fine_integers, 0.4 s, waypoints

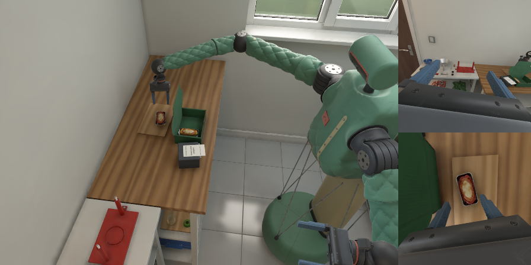R 923 -456 132, 3 35 -94, 100 -9 0, 70. L 508 555 455, 94 -32 -7, -33 -94 -11, 110. Base. Camera 836 855 1274, -7 -67 -73, -99 10 0
92313,-45593,13187,-21217,-19448,-3807,6954,50840,55505,45511,21441,-4820,20318,11000,0,0,0

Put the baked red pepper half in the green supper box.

93383,-43965,10902,-20753,-19870,-3707,6954,50816,55527,45490,21455,-4837,20307,11000,3,4,2
